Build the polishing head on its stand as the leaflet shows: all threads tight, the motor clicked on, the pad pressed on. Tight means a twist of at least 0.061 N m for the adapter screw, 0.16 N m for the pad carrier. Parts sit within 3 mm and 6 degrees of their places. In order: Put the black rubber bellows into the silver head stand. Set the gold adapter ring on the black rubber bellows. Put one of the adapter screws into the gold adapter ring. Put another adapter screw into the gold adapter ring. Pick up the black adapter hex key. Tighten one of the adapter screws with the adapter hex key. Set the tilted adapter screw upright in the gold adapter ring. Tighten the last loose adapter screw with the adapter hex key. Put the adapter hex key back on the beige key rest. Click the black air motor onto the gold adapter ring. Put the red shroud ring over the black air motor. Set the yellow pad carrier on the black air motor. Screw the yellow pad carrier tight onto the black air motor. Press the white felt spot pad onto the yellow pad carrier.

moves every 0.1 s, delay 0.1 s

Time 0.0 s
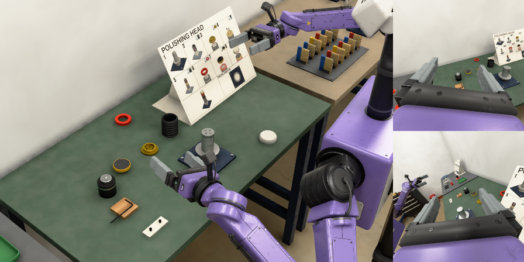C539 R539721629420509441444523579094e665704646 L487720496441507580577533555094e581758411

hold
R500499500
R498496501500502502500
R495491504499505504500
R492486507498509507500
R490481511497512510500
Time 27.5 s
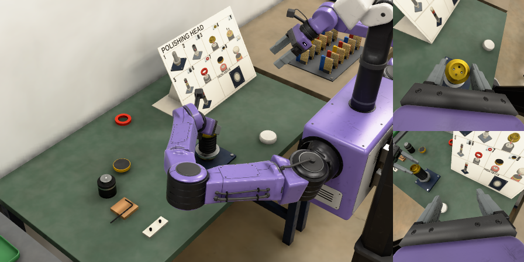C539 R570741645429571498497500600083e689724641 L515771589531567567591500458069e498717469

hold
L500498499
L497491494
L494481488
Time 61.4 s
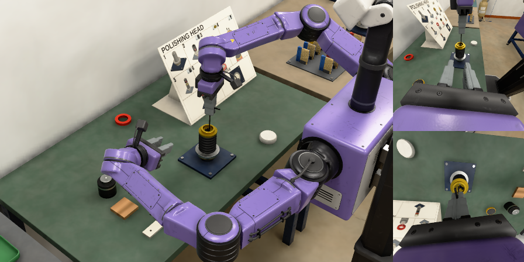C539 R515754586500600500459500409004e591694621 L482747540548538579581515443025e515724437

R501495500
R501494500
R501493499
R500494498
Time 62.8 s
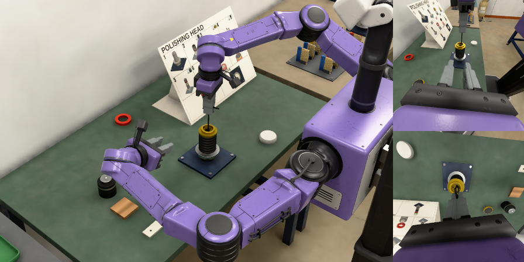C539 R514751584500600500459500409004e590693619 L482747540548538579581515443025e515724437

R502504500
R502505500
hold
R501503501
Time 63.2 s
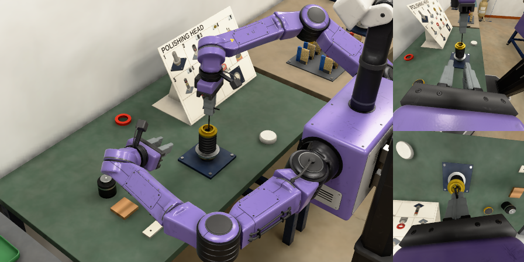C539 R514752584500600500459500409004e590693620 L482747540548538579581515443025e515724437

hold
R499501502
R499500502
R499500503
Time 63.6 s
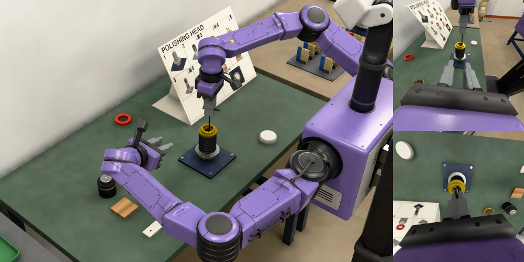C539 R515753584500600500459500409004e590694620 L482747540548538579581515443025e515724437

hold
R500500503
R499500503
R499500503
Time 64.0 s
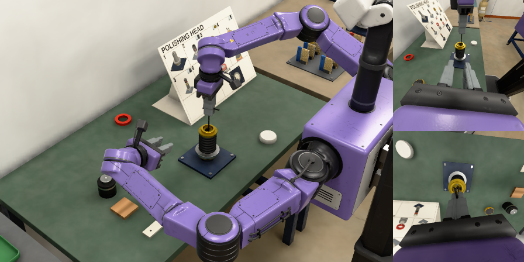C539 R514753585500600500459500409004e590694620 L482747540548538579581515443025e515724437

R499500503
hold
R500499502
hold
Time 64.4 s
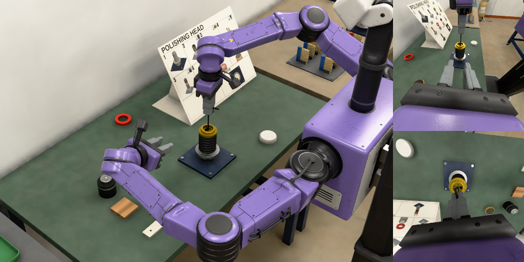C539 R514753586500600500459500409004e590694620 L482747540548538579581515443025e515724437

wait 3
R500499499
R501496499
R501491498
R500484498
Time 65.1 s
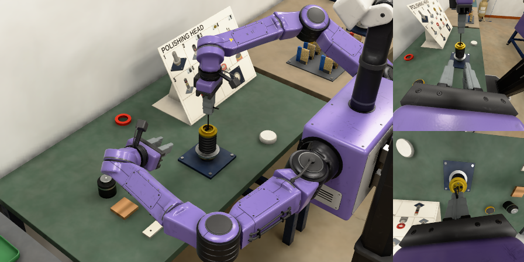C539 R514753586500600500459500409004e591694620 L482747540548538579581515443025e515724437

R498477498
R496473498
R495473498
R496479498
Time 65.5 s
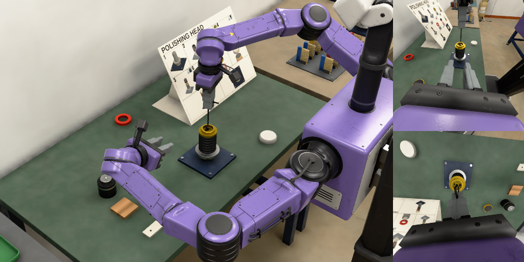C539 R513746585500600500459500409004e591691618 L482747540548538579581515443025e515724437

R497486499
R499493499
hold
hold
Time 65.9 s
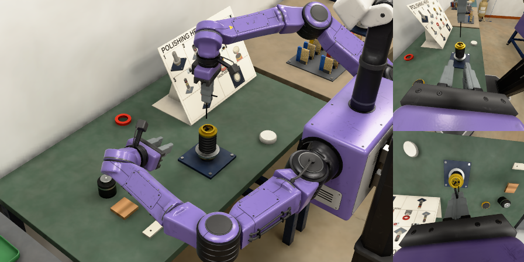C539 R512740584500600500459500409004e590689615 L482747540548538579581515443025e515724437

hold
R500512500
R500524500
R500532500
R500530501
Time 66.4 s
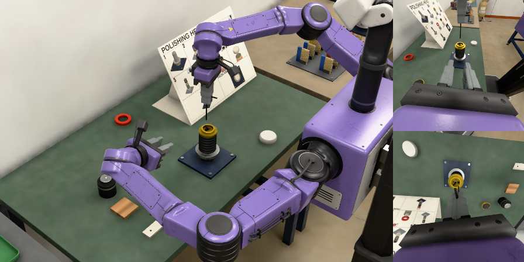C539 R512743584500600500459500409004e590690616 L483747540548538579581516443025e515724437

R501522501
R501514500
R501508499e499500500
R500505499
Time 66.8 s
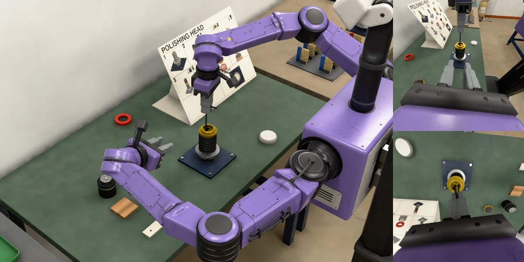C539 R512752585500600500459500409004e589694618 L482747540548538579581515443025e515724437

hold
hold
hold
R500501500500514500500
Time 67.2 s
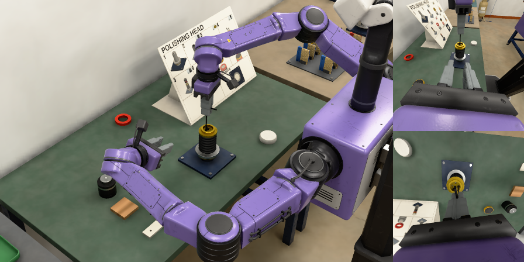C539 R512753584500600500459500409004e589694618 L483747540548538579581516443025e515724437

R500501500500530500500
R500501500500550500500
R500501500500563500500
R500501500500571500500
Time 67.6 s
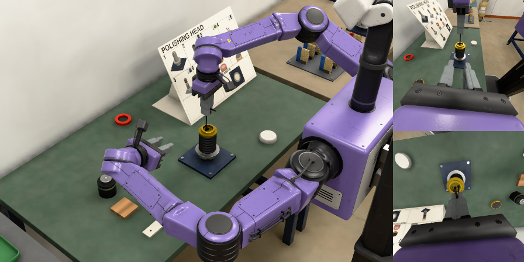C539 R512753584500600500435500424004e589694618 L483747540548538579581515443025e515724437

R500501500500574500500
R500501500500574500500
R500501500500574500500
R500501500500574500500
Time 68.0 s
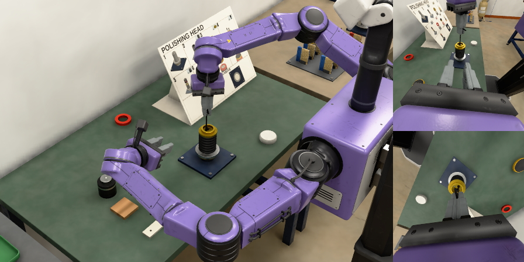C539 R512753584500600500400500508004e589694618 L483747540548538579581515443025e515724437

R500501500500575500500
R500501500500575500500
R500501500500575500500
R500501500500574500500
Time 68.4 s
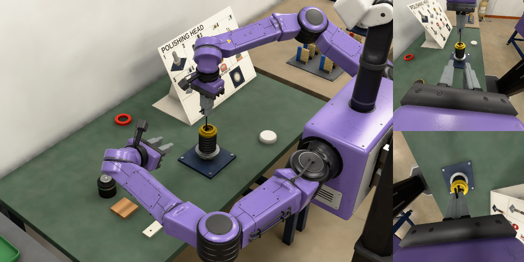C539 R512753584500600500434500575004e589694618 L483747540548538579581516443025e515724437

R500501500500574500500
R500501500500574500500e500498499
R500501500500574500500
R500501500500574500500
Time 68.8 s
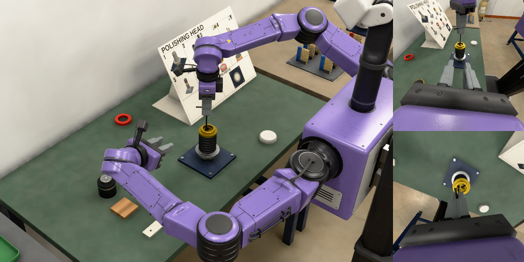C539 R512753584500600500514500599004e589695618 L483747540548538579581515443025e515724437

R500501500501574500500
R500501500500575500500
R500501500500575500500
R500501501500575500500
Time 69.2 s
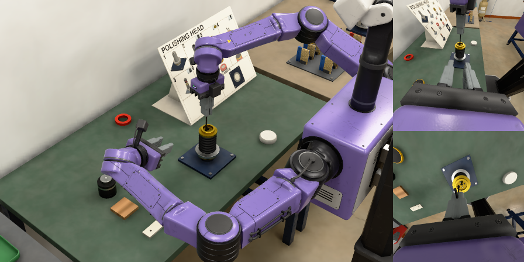C539 R512753584500600500590500543004e589694618 L483747540548538579581515443025e515724437

R500501501500574500500
R500501501500574500500
R500501500500573500500
R500501500500565500500
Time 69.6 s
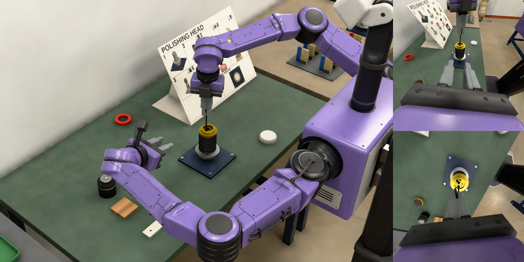C539 R512753584500600500591500459004e589695618 L483747540548538579581515443025e515724437

R500501500500553500500
R500498500
R500496500500509500500
R500495500500486500500
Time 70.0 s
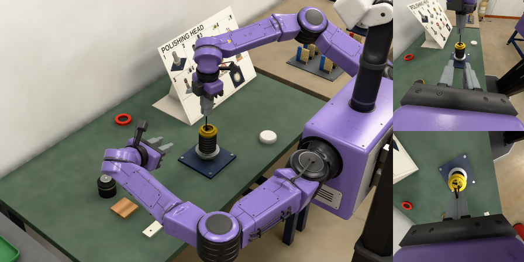C539 R512753584500600500555500417004e589695618 L482747540548538579581515443025e515724437

R500495500500469500500
R500496500500451500500
R500498500500438500500
R500499501500430500500
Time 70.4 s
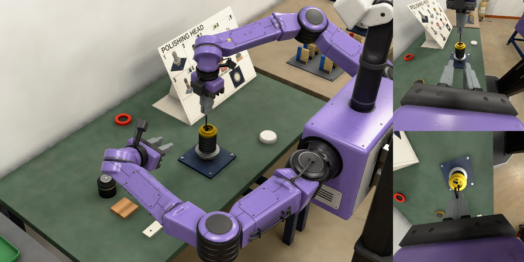C539 R512752584500600500577500436004e589694618 L483747540548538579581516443025e515724437

R500499500500428500500
R500498500500427500500
R501497500500427500500
R501498500500427500500
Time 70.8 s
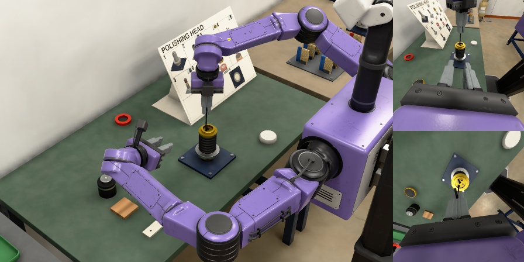C539 R512751584500600500599500514004e589694618 L482747540548538579581515443025e515724437

R501498500500427500500
R500499500500427500500
R500499500500427500500
R500500500500427500500
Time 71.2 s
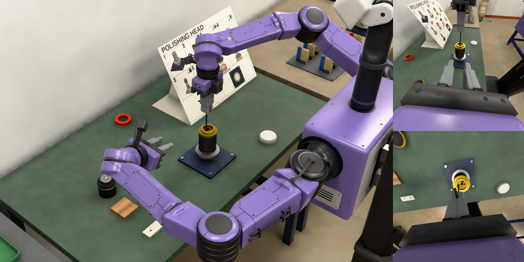C539 R512750584500600500545500590004e589693618 L482747540548538579581515443025e515724437

R500500500500427500500
R501500500500426500500
R501500500500426500500
R501500500500427500500
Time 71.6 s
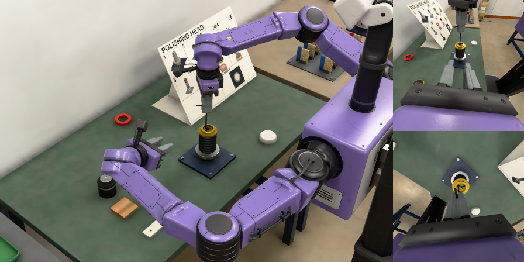C539 R512751584500600500471500596004e589693618 L482747540548538579581515443025e515724437

R500500500500427499500
R500500500500427499500
R500500500500426499500
R500501500499427500500
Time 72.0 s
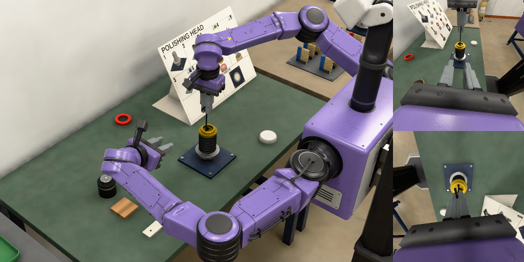C539 R512751584500600500409500540004e589693618 L482747540548538579581515443025e515724437

R501501501499427500500
R501502501500427500500
R500502501500428500500
R500502500500436500500
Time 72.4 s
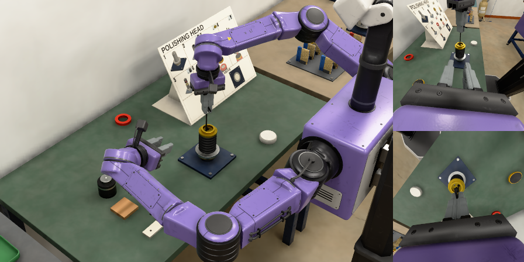C539 R512751584500600500415500448004e589693618 L482747540548538579581515443025e515724437

R500502500500448500500
R500503500500467500500
R500504500500483500500
R500505500
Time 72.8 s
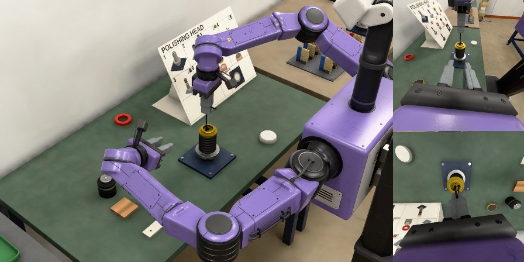C539 R512752584500600500456500410004e589694618 L482747540548538579581515443025e515724437

R500504500
hold
hold
R500501500500515500500
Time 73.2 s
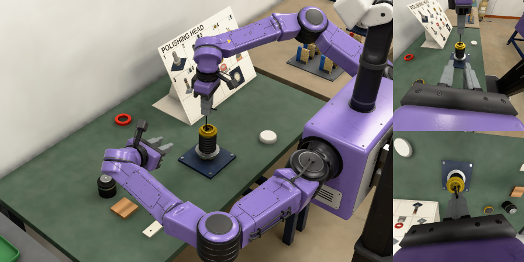C539 R512753584500600500459500409004e589694618 L483747540548538579581515443025e515724437

R500501500500531500500
R500501500500550500500
R500501500500563500500e501498499
R500501500500571500500
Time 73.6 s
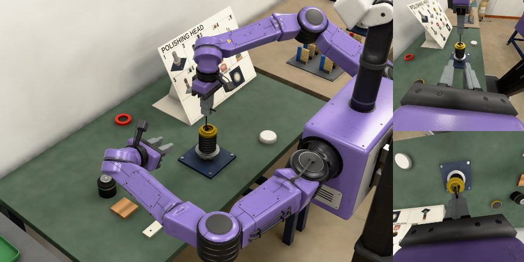C539 R512753584500600500435500424004e589694618 L483747540548538579581515443025e515724437

R500501500500574500500
R500501500500575500500
R500501500500574500500
R500501500500574500500
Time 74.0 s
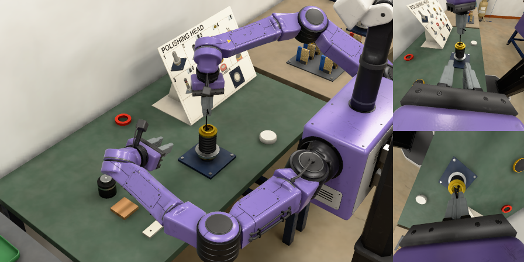C539 R512753584500600500400500509004e589694618 L483747540548538579581515443025e515724437

R500501500500574500500
R500501500500574500500
R500501500500574500500
R500501500500574500500
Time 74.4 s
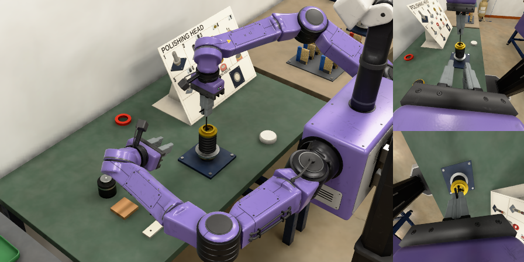C539 R512753584500600500442500582004e589694618 L483747540548538579581516443025e515724437

R500501500500575500500
R500501500500575500500
R500501500501574500500
R500501500501574500500
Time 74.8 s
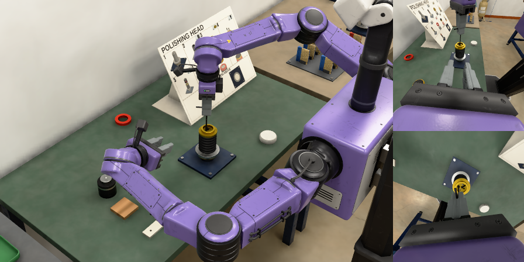C539 R512753584500600500526500597004e589695618 L483747540548538579581515443025e515724437

R500501500500574500500
R500501501500574500500e500499499
R500501501500574500500
R500501501500574500500
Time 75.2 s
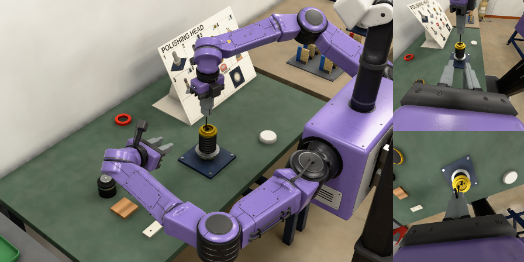C539 R512753584500600500590500543004e589695618 L483747540548538579581515443025e515724437

R500501500500574500500
R500501500500574500500
R500501501500573500500
R500501501500565500500
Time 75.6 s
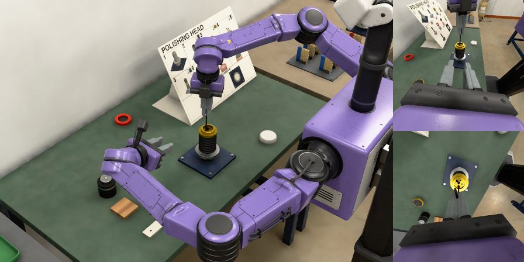C539 R512753584500600500591500458004e589695618 L483747540548538579581515443025e515724437

R500501501500552500500
R500498500500530500500
R500496500500509500500
R500495500500486500500
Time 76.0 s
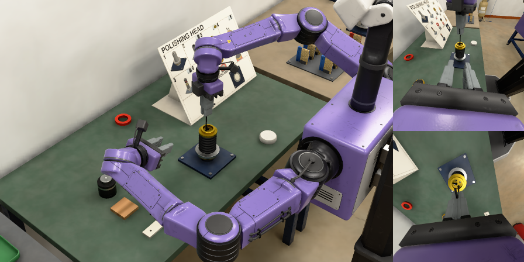C539 R512753584500600500555500417004e589695619 L482747540548538579581515443025e515724437

R500495500500468500500
R500497500500451500500
R500498500500438500500
R500499500500431500500
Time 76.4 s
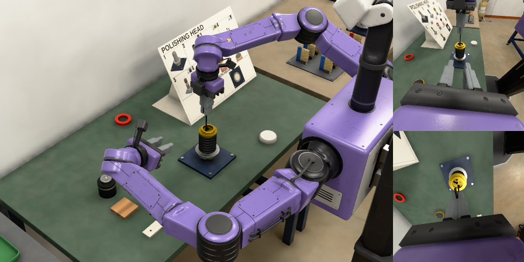C539 R512752584500600500583500444004e589695618 L483747540548538579581516443025e515724437

R500498500500428500500
R501498500500427500500
R501497500500427500500
R501498500500427500500
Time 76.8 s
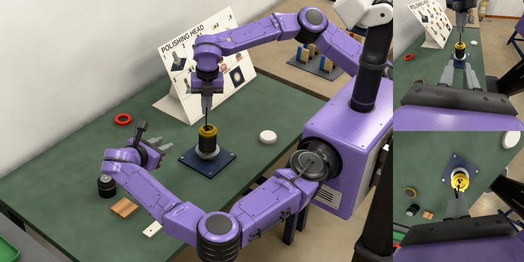C539 R512751584500600500597500524004e589694618 L482747540548538579581515443025e515724437

R500498500500427500500
R500499500500426500500
R500500500500426500500
R501500500500427500500
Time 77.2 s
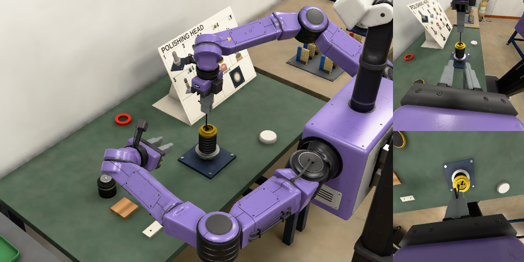C539 R512751584500600500545500590004e589694618 L482747540548538579581515443025e515724437

R501500500500427500500
R501500500499427500500
R500500500499426500500
R500500500500427500500
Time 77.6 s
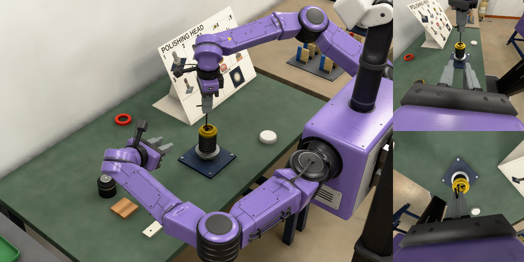C539 R512751584500600500471500596004e589693618 L482747540548538579581515443025e515724437

R500500500500427500500
R500500500500427500500
R500500501500426499500
R500501501500426500500
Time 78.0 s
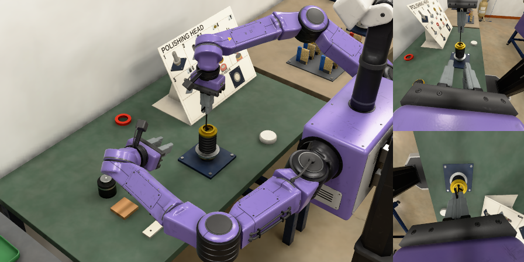C539 R512751584500600500409500541004e589694618 L482747540548538579581515443025e515724437

R500501501500427500500
R501501500500427500500
R501501500500428500500
R500502500500436499500
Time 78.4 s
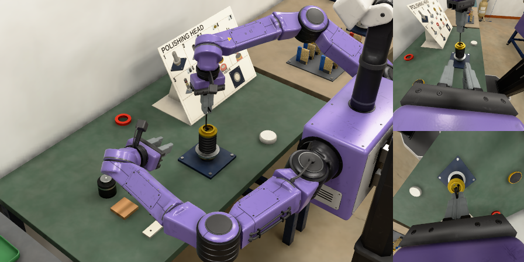C539 R512751584500600500410500457004e589694618 L482747540548538579581515443025e515724437

R500502500500448499500
R500504500500467500500
R500505500
R500505500
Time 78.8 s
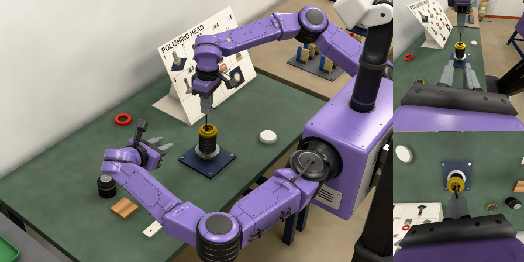C539 R512752584500600500457500410004e589694618 L482747540548538579581515443025e515724437

R500503500500499500500
R500502500
hold
hold
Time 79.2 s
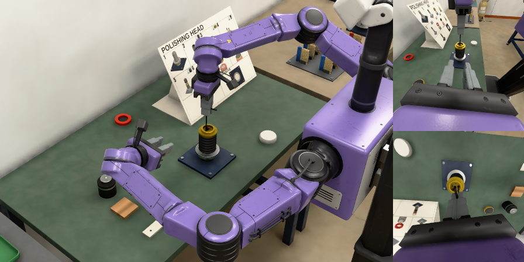C539 R512753584500600500459500409004e589694618 L483747540548538579581515443025e515724437

R500501500500514500500
R500501500500530500500
R500501500500550500500
R501501500500563500500
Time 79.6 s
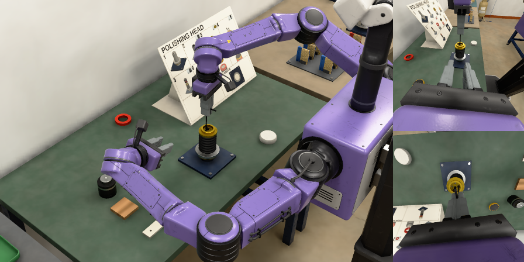C539 R512753584500600500442500419004e589695618 L483747540548538579581515443025e515724437

R501501500500571500500e501498500
R501501500500574500500
R500501500500574500500
R500501500500574500500
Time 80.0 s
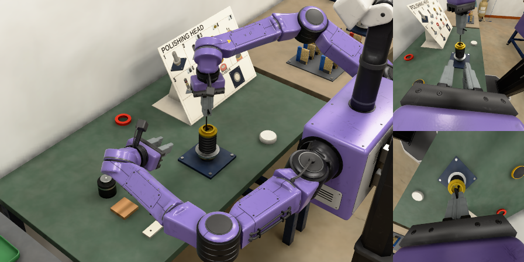C539 R512753584500600500401500487004e589694618 L483747540548538579581515443025e515724437

R500501500500574500500
R500501500500574500500
R500501500500574500500
R500501500500574500500
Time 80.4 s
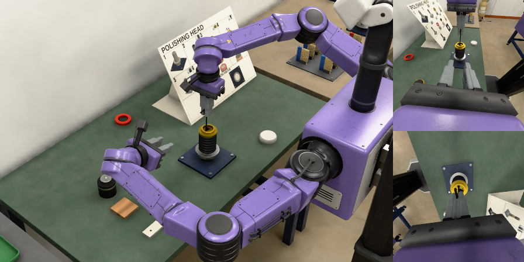C539 R512753584500600500434500575004e589695618 L483747540548538579581515443025e515724437

R500501500500574500500
R500501500500574500500
R500501500500574500500
R500501500500574500500
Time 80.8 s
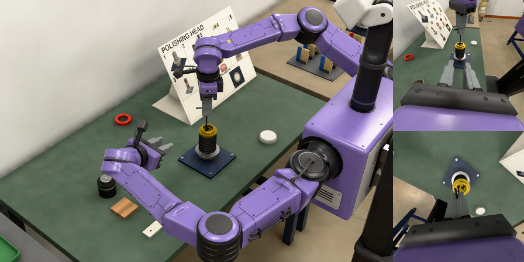C539 R512753584500600500515500599004e589695619 L483747540548538579581515443025e515724437

R500501500500574500500
R500501500500574500500
R500501501500575500500e500499499
R500501501500575500500
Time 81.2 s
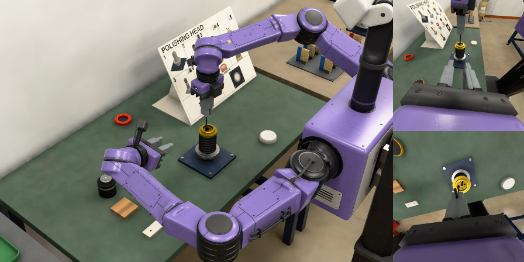C539 R512753584500600500585500552004e589695619 L483747540548538579581515443025e515724437

R500501501500574500500
R500501500500574499500
R500501500500574500500
R500501500500573500500
